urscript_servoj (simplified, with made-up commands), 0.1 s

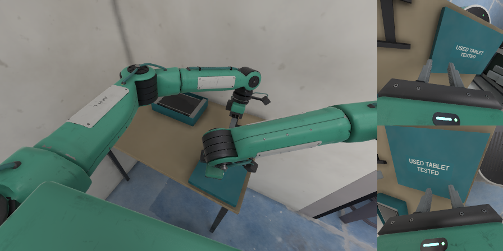R joints 92 13 -105 125 -114 84 20, 414 18 896, 31 1 -95, -94 -10 -31, 38. L joints 85 7 -94 66 102 -96 -35, 608 -20 891, -33 4 -94, -94 7 33, 36. Torso joints 611. Base. Head 17 48. Camera 131 22 1400, 64 20 -74, 29 -96 0
right: servoj([1.6052, 0.2324, -1.8289, 2.1861, -1.9921, 1.4732, 0.3404])
right: rq_move(167)
left: servoj([1.4776, 0.1199, -1.6384, 1.1509, 1.7793, -1.6687, -0.6143])
left: rq_move(171)
set_torso([0.611])
set_base([0.000, 0.000, 0.0000])
set_head([0.2994, 0.8358])

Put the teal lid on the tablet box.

right: servoj([1.5846, 0.1658, -1.8284, 2.2677, -1.9957, 1.5838, 0.6658])
left: servoj([1.4759, 0.0783, -1.6396, 1.1324, 1.7802, -1.6934, -0.6850])
set_base([0.000, 0.000, -0.0007])
